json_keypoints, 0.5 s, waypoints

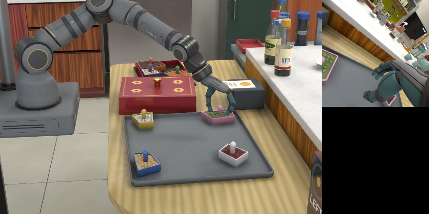R 625 -136 101, -1 0 -100, 92 -39 -1, 40, tips 12 13 104, 20 66 106, 5 66 105. Base. Camera 344 -1631 745, 6 92 -39, 100 -7 -1
{"arm": {"points": [626.2, -136.4, 220.6, 597.6, -124.2, 100.9, 653.3, -147.5, 100.4], "thumb": [12.1, 12.7, 104.4], "index": [20.0, 65.7, 105.7], "middle": [5.2, 65.7, 105.3]}, "base": [0.0, 0.0, 0.000]}

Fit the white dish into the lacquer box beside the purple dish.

{"arm": {"points": [640.1, -282.5, 205.1, 622.7, -257.7, 85.0, 657.5, -307.5, 85.1], "thumb": [12.2, 12.6, 104.4], "index": [20.0, 65.8, 105.7], "middle": [5.1, 65.9, 105.3]}}
